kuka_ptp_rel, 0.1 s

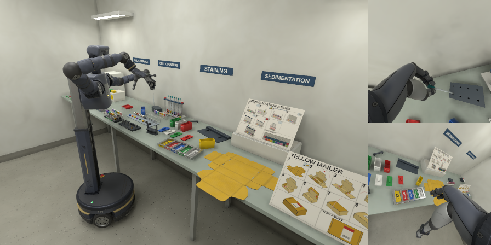R joints 9 120 21 118 109 -69 37, 425 -331 496, 0 0 -100, 100 0 0, 96, tips 15 -12 123, 21 106 124, 4 106 125, -13 107 122, -28 104 102. L joints 27 75 -6 77 45 -81 44, 484 703 281, 0 0 -100, -53 -85 0, 4, tips 14 -35 125, 23 -53 125, 5 -56 126, -10 -41 61, -21 -40 55. Torso joints 777. Base. Camera 512 -1730 777, 14 92 -36, 99 -14 2

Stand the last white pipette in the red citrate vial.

L: PTP_REL {A1 3.16, A2 -0.88, A3 -1.21, A4 -0.20, A5 -0.64, A6 -1.29, A7 -1.46}
L: GRIP(0.0)
